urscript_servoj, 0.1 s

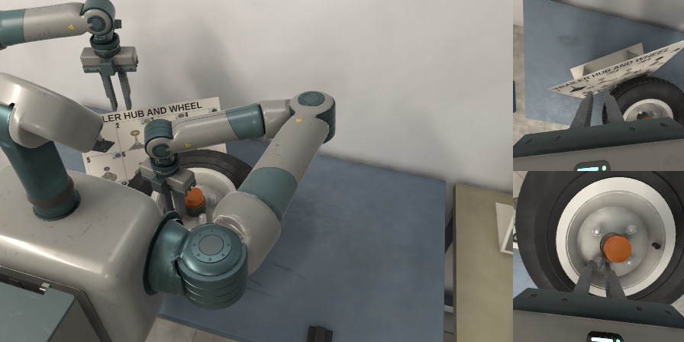R joints 89 14 -98 131 -96 84 -51, 374 1 157, 0 0 -100, -20 -98 0, 25. L joints 105 44 -91 110 -77 95 -94, 560 220 323, 0 0 -100, 34 -94 0, 27. Torso joints 748. Base. Camera -279 -412 1086, 67 20 -72, 29 -96 1
servoj([1.5613, 0.2454, -1.7111, 2.2909, -1.6792, 1.4729, -0.8929]) # right
rq_move(205) # right
servoj([1.8288, 0.7642, -1.5889, 1.9146, -1.3476, 1.6597, -1.6335]) # left
rq_move(202) # left
set_torso([0.748])
set_base([0.000, 0.000, 0.0000])

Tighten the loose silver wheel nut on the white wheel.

servoj([1.5748, 0.2534, -1.7267, 2.2986, -1.6776, 1.4545, -1.3384]) # right
servoj([1.8270, 0.7647, -1.5898, 1.9155, -1.3493, 1.6581, -1.6333]) # left
set_base([0.000, 0.000, 0.0002])
